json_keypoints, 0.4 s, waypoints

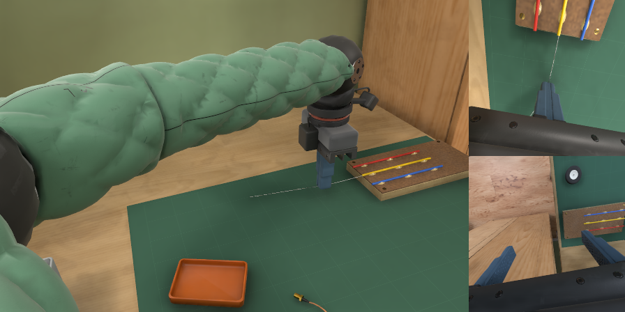R 752 -425 1017, 0 0 -100, 0 100 0, 110. L 831 -70 812, 0 0 -100, -99 14 0, 0. Camera 381 264 1202, 80 -30 -52, -38 -92 -6
{"right": {"points": [752.5, -425.6, 1137.2, 752.2, -490.4, 1017.1, 752.3, -360.4, 1017.4]}, "left": {"points": [831.8, -70.3, 932.1, 821.5, -68.6, 812.1, 841.3, -71.4, 812.0]}}

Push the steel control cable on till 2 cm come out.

{"right": {"points": [752.4, -425.5, 1137.2, 752.1, -490.4, 1017.2, 752.3, -360.4, 1017.3]}, "left": {"points": [826.9, -105.7, 933.2, 816.7, -104.8, 813.3, 836.9, -106.6, 813.2]}}
